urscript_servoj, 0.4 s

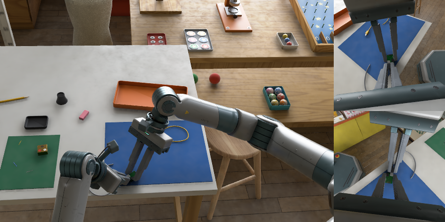R joints 62 16 -53 86 -100 90 -40, 638 37 18, -8 51 -86, 99 15 0, 24. L joints 51 27 -39 100 74 -91 150, 639 75 20, 9 -56 -82, -99 -15 0, 10. Torso joints 571. Camera 79 441 1015, 51 -47 -72, -64 -77 6
servoj([1.0827, 0.2873, -0.9287, 1.5097, -1.7491, 1.5695, -0.6943]) # right
rq_move(207) # right
servoj([0.8884, 0.4743, -0.6736, 1.7409, 1.2990, -1.5938, 2.6266]) # left
rq_move(236) # left
set_torso([0.571])

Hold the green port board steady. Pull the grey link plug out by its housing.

servoj([1.0833, 0.2873, -0.9294, 1.5098, -1.7508, 1.5698, -0.6926]) # right
rq_move(255) # right
servoj([0.8827, 0.4915, -0.6645, 1.7470, 1.3100, -1.5968, 2.6170]) # left
rq_move(254) # left
